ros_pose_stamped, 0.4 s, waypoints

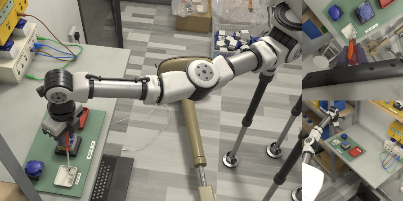R 961 89 212, 11 -1 -99, -73 -68 -8, 22. Base. Camera 883 662 1066, -18 -59 -79, -96 29 0
pose: {position: {x: 0.9615, y: 0.0892, z: 0.2120}, orientation: {x: -0.914, y: 0.401, z: -0.053, w: 0.020}}
gripper: {position: 0.0223}
base: {forward: 0.0000, left: 0.0000, turn_left: 0.000}

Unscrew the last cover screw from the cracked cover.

pose: {position: {x: 0.9505, y: 0.0979, z: 0.2122}, orientation: {x: -0.915, y: 0.402, z: -0.037, w: 0.014}}
gripper: {position: 0.0000}
base: {forward: -0.0003, left: 0.0001, turn_left: 0.000}
